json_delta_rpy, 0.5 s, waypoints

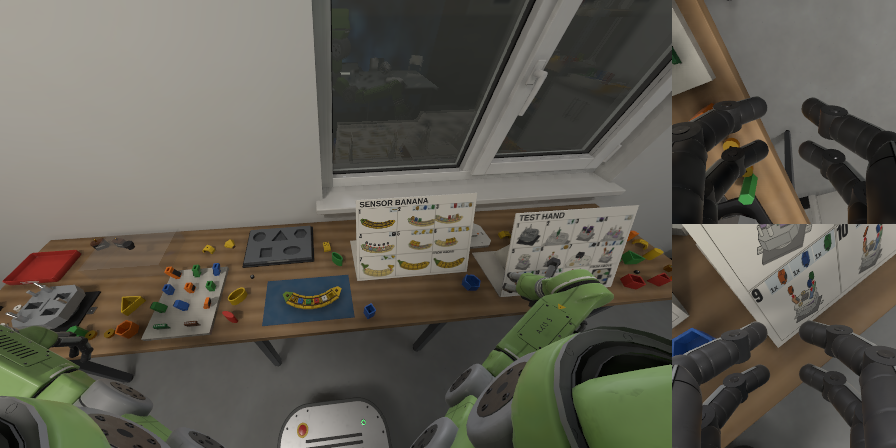R 388 -611 103, 43 -33 -84, -61 -79 0, 22, tips 18 -19 147, 18 19 147, -18 19 146, -18 -20 147. L 292 600 142, 0 0 -100, -93 38 0, 24, tips 18 20 147, 18 -20 147, -18 -20 146, -18 20 147. Base. Camera 111 -7 747, 69 -7 -73, -10 -100 0

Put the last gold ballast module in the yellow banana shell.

{"right": {"position": {"x": 0.4, "y": 0.1, "z": -0.2}, "index": {"index_x": 0.0, "index_y": 0.5, "index_z": 0.1}, "middle": {"middle_x": 0.0, "middle_y": 0.7, "middle_z": 0.2}, "ring": {"ring_x": 0.0, "ring_y": -0.8, "ring_z": 0.0}}, "left": {"position": {"x": 0.4, "y": 0.1, "z": -0.1}, "grip": 0.20, "thumb": {"thumb_x": 0.0, "thumb_y": -0.1, "thumb_z": 0.0}, "index": {"index_x": 0.0, "index_y": 0.1, "index_z": 0.0}, "middle": {"middle_x": 0.0, "middle_y": -0.2, "middle_z": -0.1}, "ring": {"ring_x": 0.0, "ring_y": 0.2, "ring_z": 0.0}}, "base": {"forward": -5.9, "left": -160.1, "turn_left": 0.0}}
